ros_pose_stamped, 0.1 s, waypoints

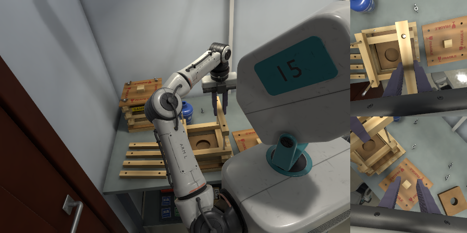R 378 -207 270, 36 13 -92, 34 -94 0, 40. L 440 -28 251, -1 0 -100, -34 -94 0, 25. Base. Camera -154 321 846, 73 -19 -66, -37 -92 -14
right_pose: {position: {x: 0.3776, y: -0.2069, z: 0.2697}, orientation: {x: -0.966, y: -0.170, z: -0.193, w: 0.033}}
right_gripper: {position: 0.0399}
left_pose: {position: {x: 0.4402, y: -0.0275, z: 0.2510}, orientation: {x: 0.985, y: -0.174, z: -0.004, w: 0.000}}
left_gripper: {position: 0.0250}
base: {forward: 0.0000, left: 0.0000, turn_left: 0.000}

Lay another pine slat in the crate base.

right_pose: {position: {x: 0.3774, y: -0.2065, z: 0.2690}, orientation: {x: -0.966, y: -0.166, z: -0.196, w: 0.033}}
left_pose: {position: {x: 0.4396, y: -0.0278, z: 0.2213}, orientation: {x: 0.983, y: -0.182, z: -0.004, w: 0.001}}
left_gripper: {position: 0.0000}
